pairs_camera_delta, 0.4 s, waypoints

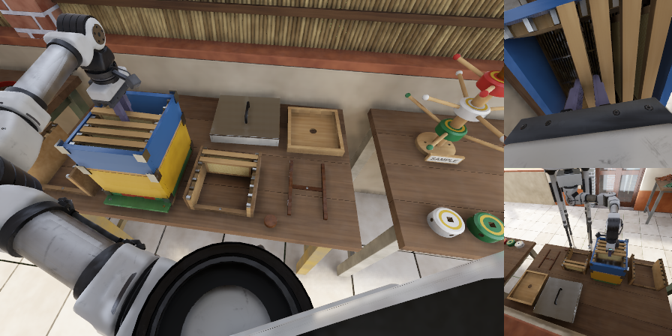R -363 -154 651, -4 57 82, -13 81 -57, 19. Base. Head -15 54. Camera 710, 0 -58 -81

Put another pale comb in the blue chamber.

position x=+0 y=+5 z=+8 rotation rx=+0.0 ry=+1.9 rz=-1.3 grip=-19 | base forward=+0 left=+0 turn_left=+0.0
